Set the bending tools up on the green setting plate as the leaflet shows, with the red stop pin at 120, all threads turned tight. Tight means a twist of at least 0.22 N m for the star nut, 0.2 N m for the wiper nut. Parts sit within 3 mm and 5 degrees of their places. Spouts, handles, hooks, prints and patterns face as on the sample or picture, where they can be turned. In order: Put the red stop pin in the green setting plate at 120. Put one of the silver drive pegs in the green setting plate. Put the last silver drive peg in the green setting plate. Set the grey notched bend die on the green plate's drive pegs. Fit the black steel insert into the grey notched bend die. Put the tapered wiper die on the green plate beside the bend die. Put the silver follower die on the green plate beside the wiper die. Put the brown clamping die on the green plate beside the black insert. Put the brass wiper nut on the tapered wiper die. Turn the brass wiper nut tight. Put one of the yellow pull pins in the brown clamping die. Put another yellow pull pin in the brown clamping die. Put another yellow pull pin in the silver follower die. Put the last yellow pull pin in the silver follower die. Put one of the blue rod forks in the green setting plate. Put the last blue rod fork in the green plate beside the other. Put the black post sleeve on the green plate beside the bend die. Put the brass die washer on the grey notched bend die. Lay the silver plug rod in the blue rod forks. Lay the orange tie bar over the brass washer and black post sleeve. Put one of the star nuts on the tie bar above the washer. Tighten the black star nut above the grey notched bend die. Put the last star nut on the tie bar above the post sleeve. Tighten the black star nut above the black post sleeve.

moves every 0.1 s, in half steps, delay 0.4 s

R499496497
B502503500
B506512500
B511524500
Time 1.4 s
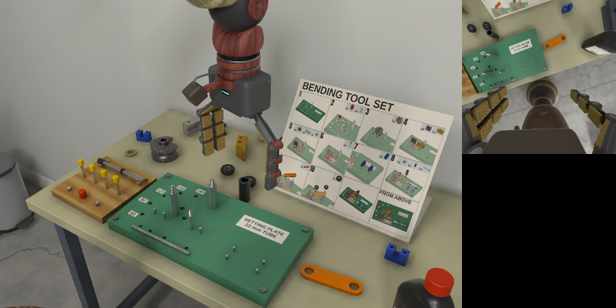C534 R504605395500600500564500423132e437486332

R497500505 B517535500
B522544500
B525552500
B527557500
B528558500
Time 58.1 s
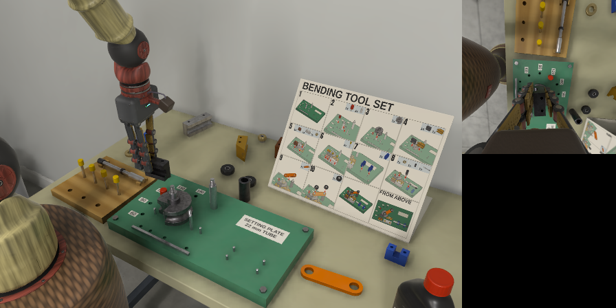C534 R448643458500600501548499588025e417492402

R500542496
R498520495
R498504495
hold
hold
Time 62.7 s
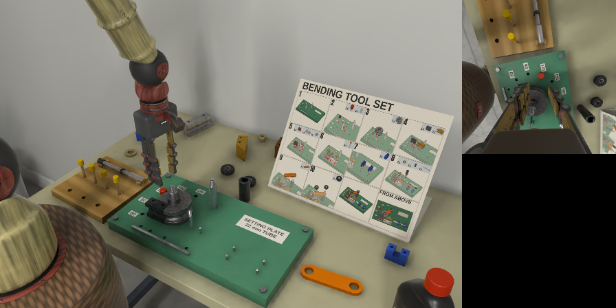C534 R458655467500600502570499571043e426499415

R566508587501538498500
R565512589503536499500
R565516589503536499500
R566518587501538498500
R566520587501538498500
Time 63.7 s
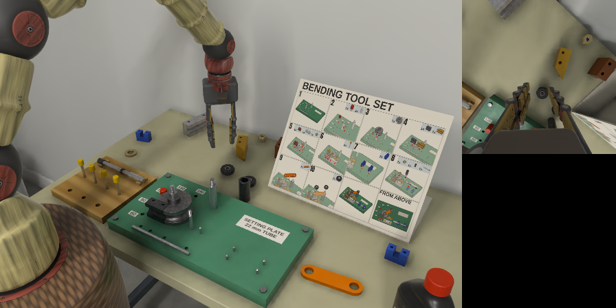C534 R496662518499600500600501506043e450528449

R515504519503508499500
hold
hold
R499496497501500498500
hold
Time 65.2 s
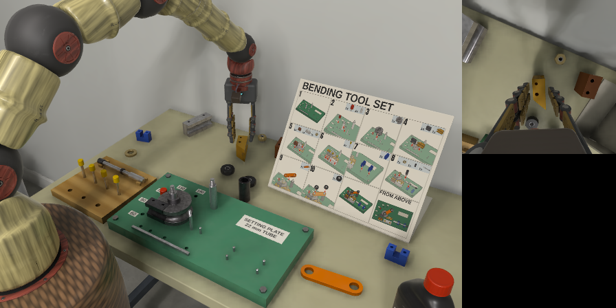C534 R507671533500600500599500484043e457545458

R497498496500500500460
R499496497
hold
hold
hold
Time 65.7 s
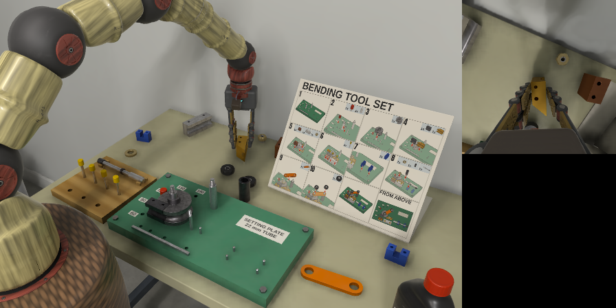C534 R507676533500600501599500484031e457548459

hold
hold
R501488498
R500478496500502500500
R498456486500508500500
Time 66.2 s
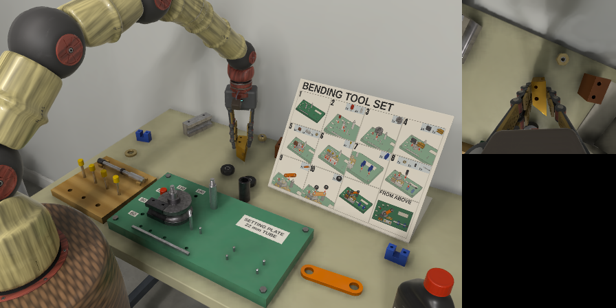C534 R507676533500600500599500484030e457548460

R493436470500518500500
R482422442500534500500
R473422415500548500500
R469424397500558500500
R466428389499564502500
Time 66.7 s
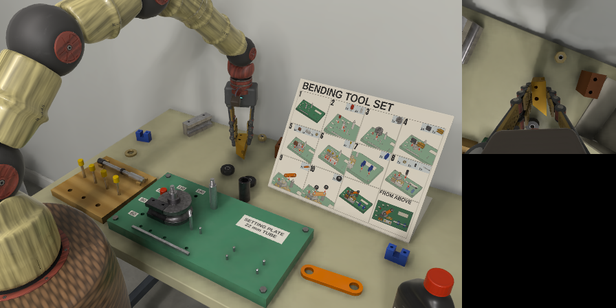C534 R507671531500600500598500480030e457545458

R464428388499566502500
R464430388498566504500
R464434388496566503500
R465444386496566503500
R465460386497566501500
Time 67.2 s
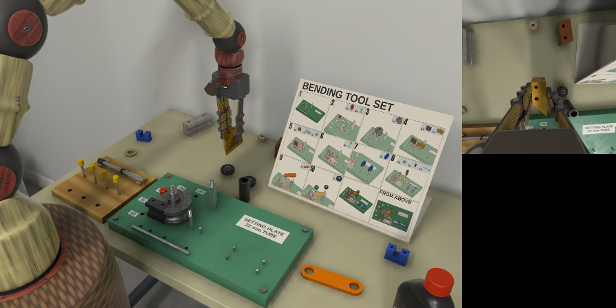C534 R498651504501600502573501432030e447516437

R465476386499566502500
R465488386499566502500
R467494387499566502500
R465494386497564501500
R464496388497564501500
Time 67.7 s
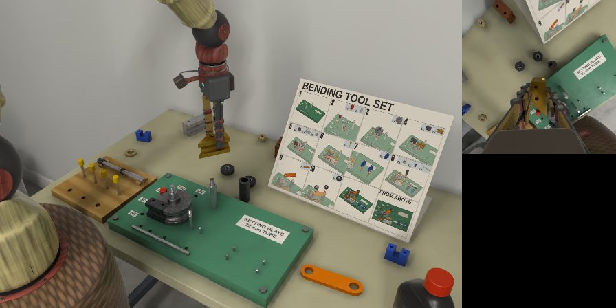C534 R489640478501600501528501404030e439502420

R467504396499562502500
R471516405498554504500
R480534432497540501500
R487546458497524501500
R494542481497510501500
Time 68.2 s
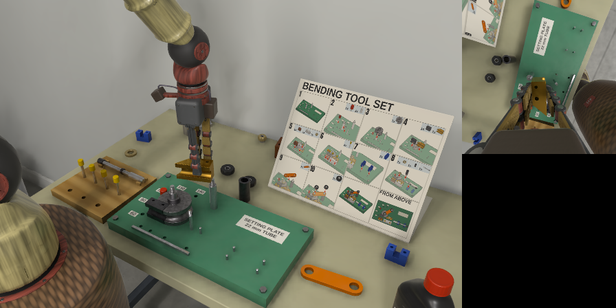C534 R480640449501600501469502405030e429494402

R497526492
R499508497
R497498496503500499500
hold
hold
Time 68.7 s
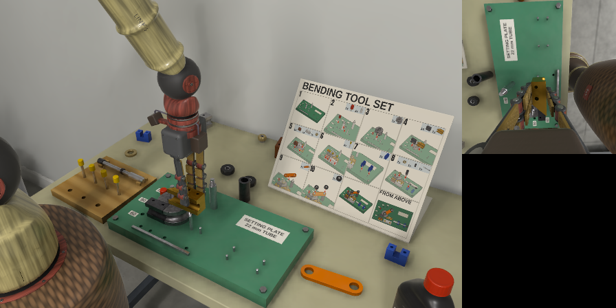C534 R476652436500600500446500416030e430496400

R502496496
R500498496
R498498495
R498498495
R500500496
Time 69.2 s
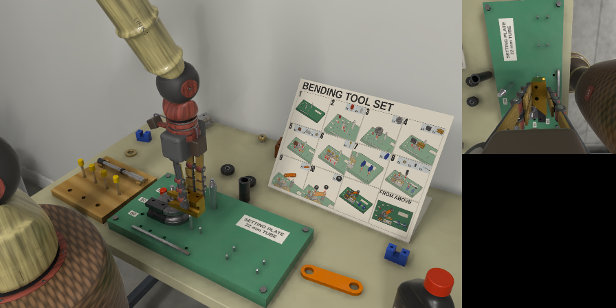C534 R475652436501600501446501416030e430496399

R500504496
R499504497
R499504497
R501504498
R499506497
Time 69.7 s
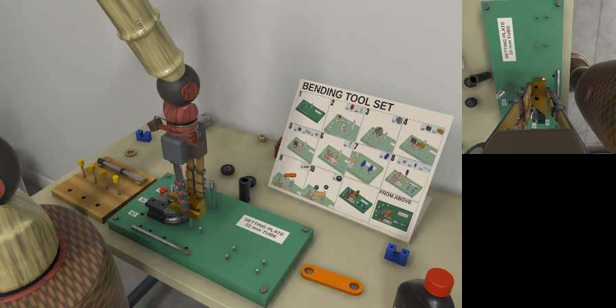C534 R475654436500600501446501416030e431497400

R499510497
R499516497
R499520497
R499522497
R501516498
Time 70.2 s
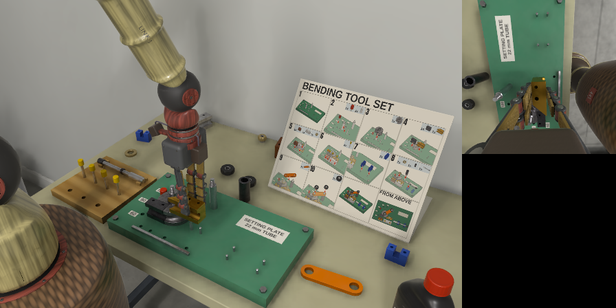C534 R475657436500600501446501416030e434498402

R501508498
R499504497
R499504497
R499504497
R499506497
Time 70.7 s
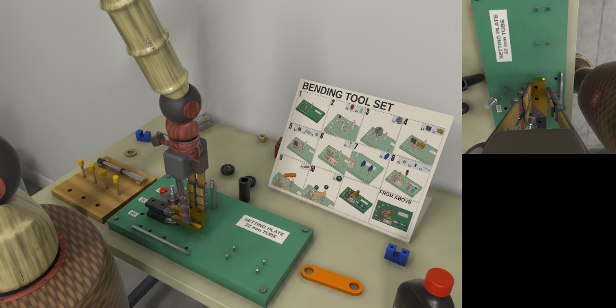C534 R476663436500600501446501416030e438502405

R499508497
R499508497
R499506497
R499502497
R499498497
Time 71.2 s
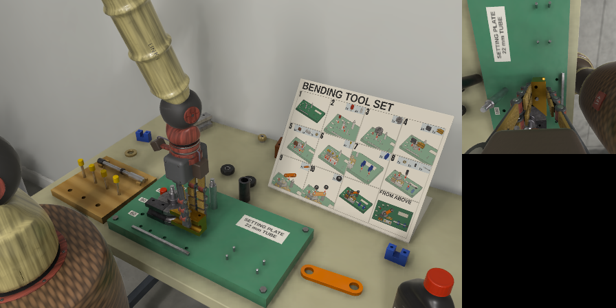C534 R476666436500600501446501416030e439503406

R501498498
hold
hold
R499494497
hold
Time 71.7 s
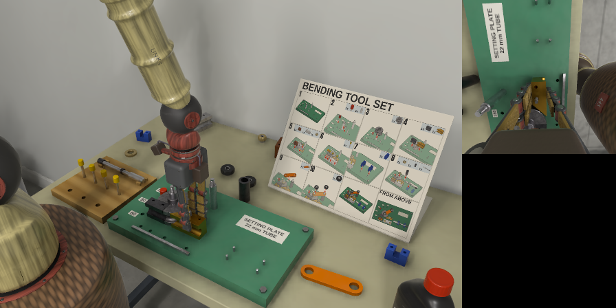C534 R476669436500600501446501416030e441505408

R499496497500500500510
R499496497500500500509
hold
hold
hold
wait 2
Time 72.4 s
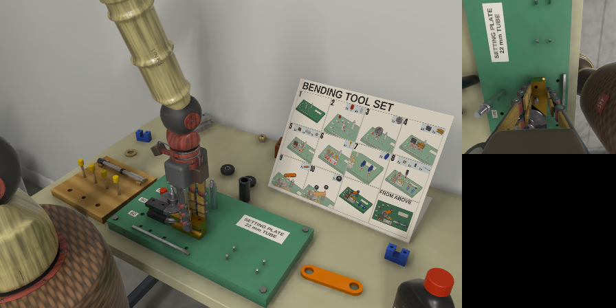C534 R476669436501600501446501416030e441505408

hold
R499490497
R499478497
R499456497
R499438497500500500540
R499426506500502500540
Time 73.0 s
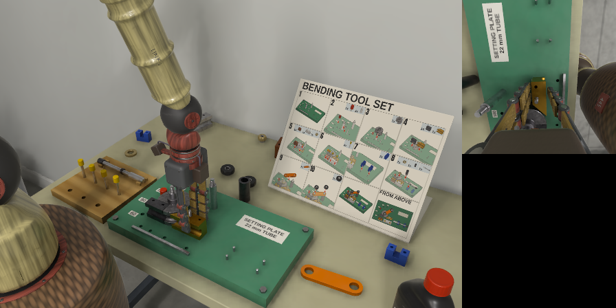C534 R476669436500600501446501416039e441505408

R498426521499502502540
R498440548499502502540
R498458575499504502540
R496478594499506502540
R494492602500506500540
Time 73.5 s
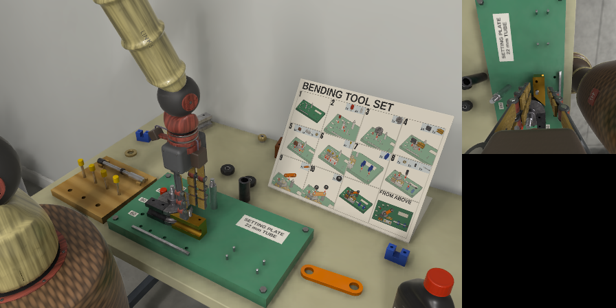C534 R475657436501600501445501416040e433498402

R494500606502506501540
R494504606502506501533
R494510606502506501500
R494516606503506499500
R496520607504506500500
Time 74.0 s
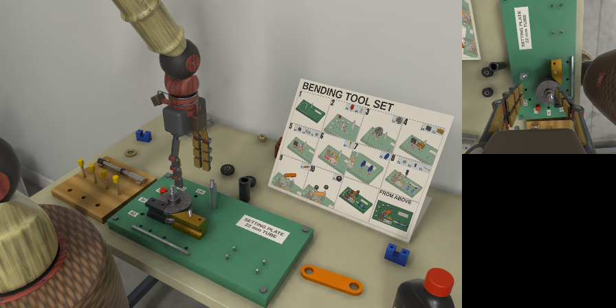C534 R475647456501600500442500419079e430497408

R494522606504506502500
R496520607502506501500
R496520607503506499500
R494520606503506499500
R494520606503506499500
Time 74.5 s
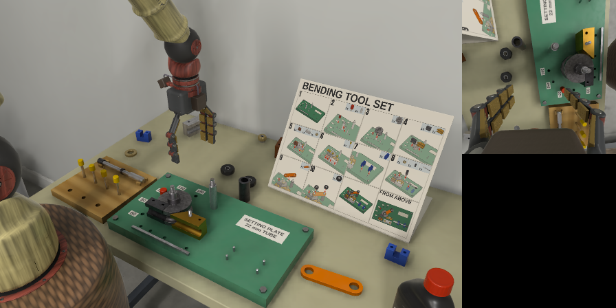C534 R473651485500600499437500422112e434505426

R494520606504506500500
R495522605504506500500
R496520606502506501500
R496520607502506501500
R496520607503506499500
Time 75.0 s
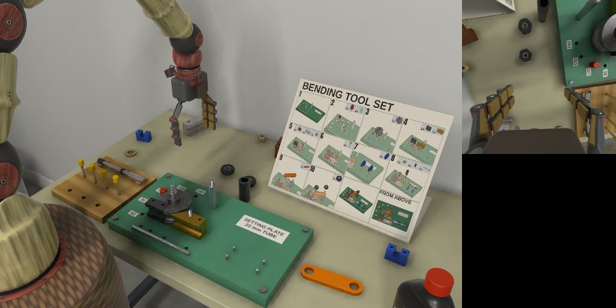C534 R472657515500600499433499426112e436518445

R495520605503506499500
R496520603503506499500
R495520596504504500500
R496518579504504500500
R498514557
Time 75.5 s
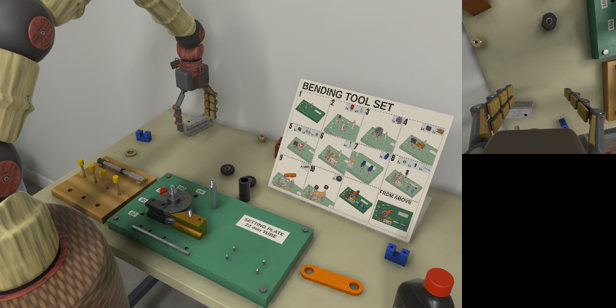C534 R471663544500600499429499430112e437536463

R498510530503502499500
R499504511
hold
hold
hold
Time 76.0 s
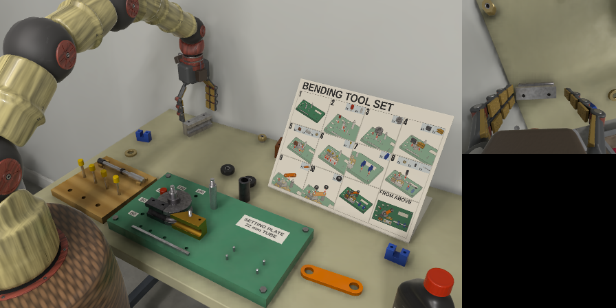C534 R470669568500600499426500433112e437559476

hold
R497504496
R496512498
R496526498
R496534498500500500460
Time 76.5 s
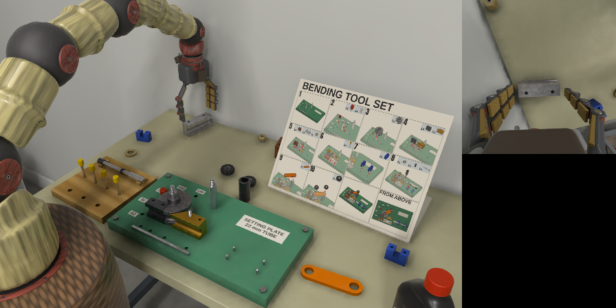C534 R470669569500600500426500433112e437560477

R497530496500500500460
R499516497502500501460
R499504497
hold
R500496496500500500460
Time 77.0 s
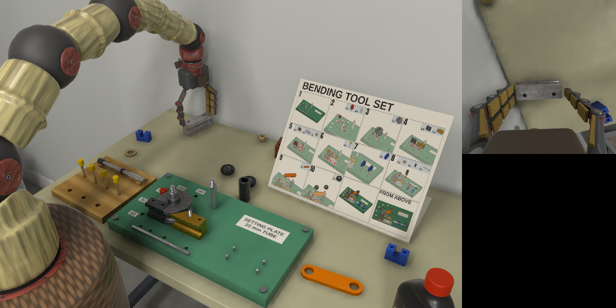C534 R470675570500600500426500433112e437564478

R500496496500500500490
R500496496500500500490
R500496496500500500490
hold
hold
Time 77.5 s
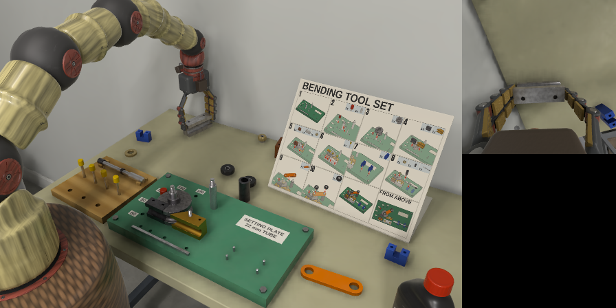C534 R470678570500600501426500433104e437566478

hold
hold
R499490497
R502484496
R502470492500496500500
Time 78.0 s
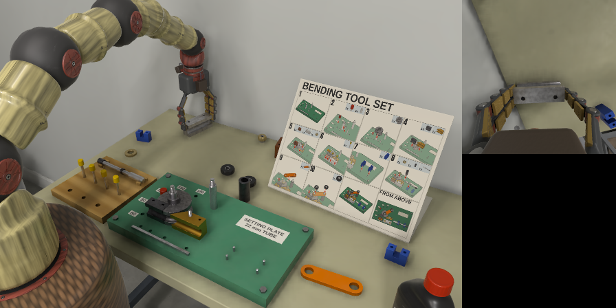C534 R470678570500600500426500433104e437566478

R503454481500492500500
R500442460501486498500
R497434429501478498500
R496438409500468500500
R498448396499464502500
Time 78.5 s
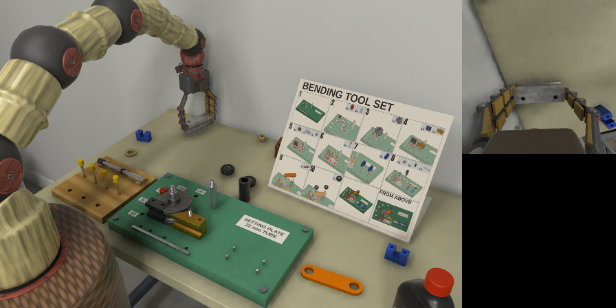C534 R470677569500600500427500431104e437564478

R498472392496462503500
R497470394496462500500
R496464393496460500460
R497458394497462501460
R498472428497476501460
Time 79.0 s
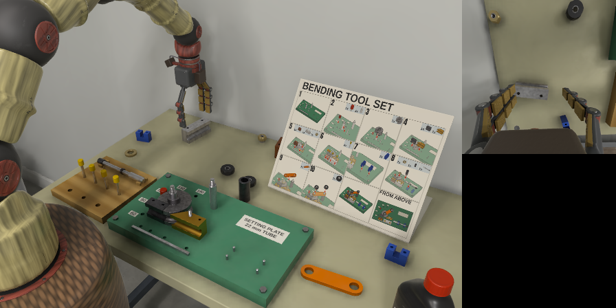C534 R470662548500600502447502415104e436540465

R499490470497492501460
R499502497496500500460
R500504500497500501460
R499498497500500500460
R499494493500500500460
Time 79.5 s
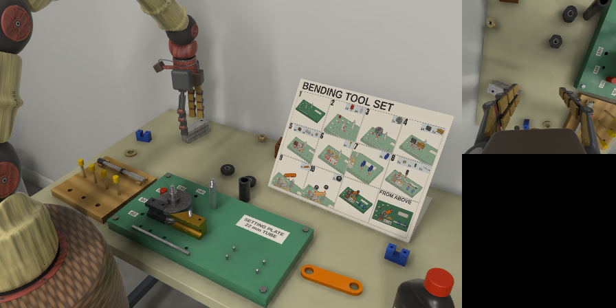C534 R469654526500600502473502404090e434521449

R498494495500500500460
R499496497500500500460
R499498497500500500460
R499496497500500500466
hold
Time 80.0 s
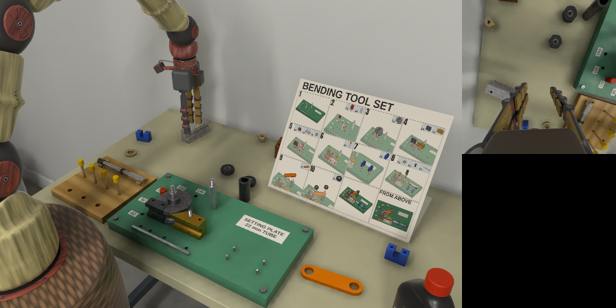C534 R469655526500600500473500404048e435521450

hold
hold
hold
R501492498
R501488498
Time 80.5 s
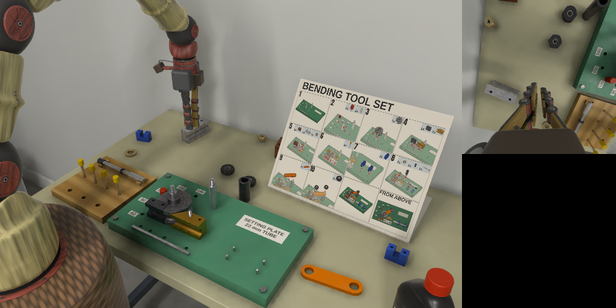C534 R469655526500600500473500404003e435521450

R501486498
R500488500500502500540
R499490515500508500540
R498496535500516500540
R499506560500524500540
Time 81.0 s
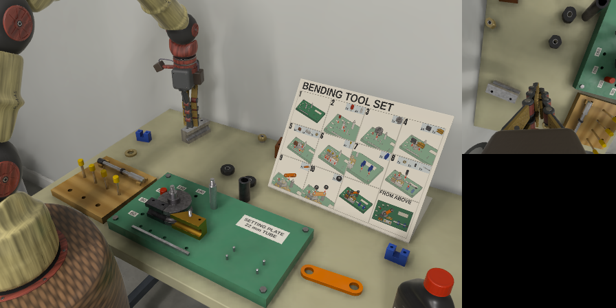C534 R469654526500600500473500404000e434521449

R499520578500532500540
R498534589500536500540
R499548587500538500540
R500554580502536501540
R500550567503530499540
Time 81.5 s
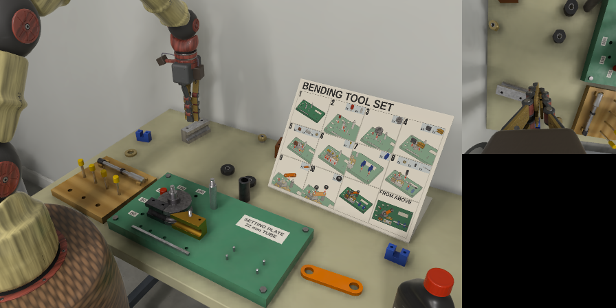C534 R469655539500600500457500410005e435528457

R499536542503520499540
R499518520503510499540
R499504506504504500540
R500498500503502499540
R500498496500500500540
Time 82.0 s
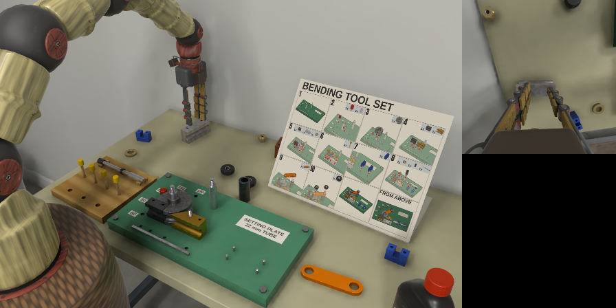C534 R469667558500600499434499425044e436547470

R499496497500500500538
hold
R499498497
R497506496
R497518496
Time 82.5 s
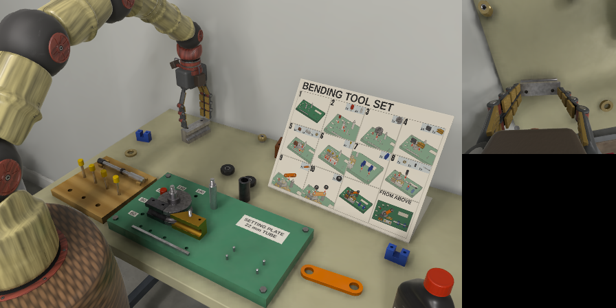C534 R469669560500600499432499427093e437551472

R497530496
R499530497502500501460
R500522496502500501460
R500512496501500498460
hold
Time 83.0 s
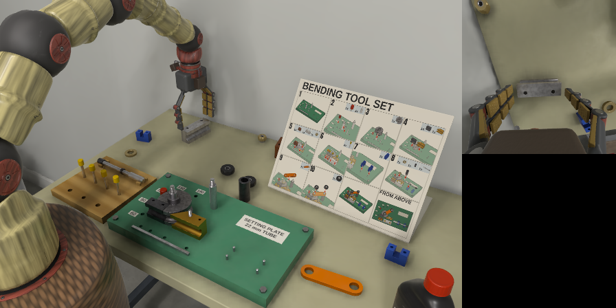C534 R469672560500600500432500427114e437552473

hold
R499494497500500500460
R500496496500500500460
R500496496500500500490
R500496496502500501490
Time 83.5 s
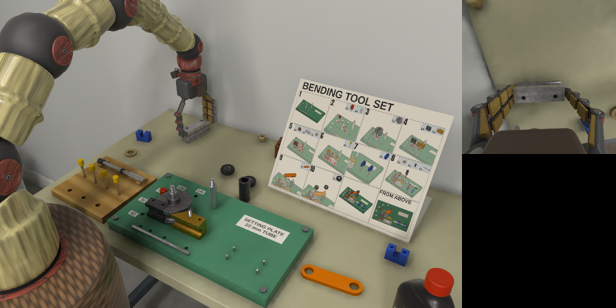C534 R469678560500600500432500427108e437556474

R499496497502500501490
hold
R499496497500500500500
hold
hold
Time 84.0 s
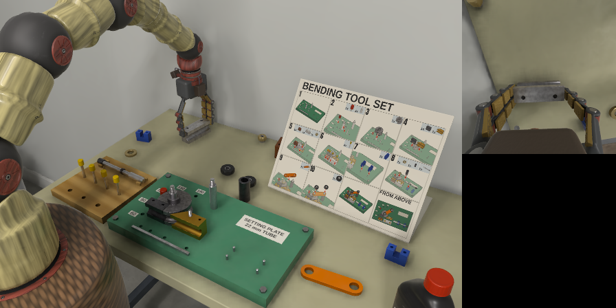C534 R469677560500600500432500427104e437555474

R499492497
R499484497500498500500
R499472493500496500500
R499456484500494500500
R500442460500486500500
R500434433500476500500
R500438411500468500500
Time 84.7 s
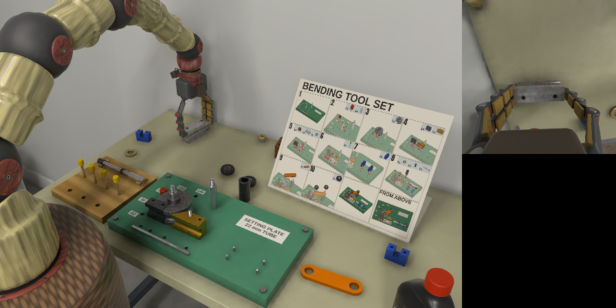C534 R469677559500600500433500426104e437554473

R499442399500464500500
R499448394499462502500
R498448396497462501500
R501448395497462501500
R499448394497460501500
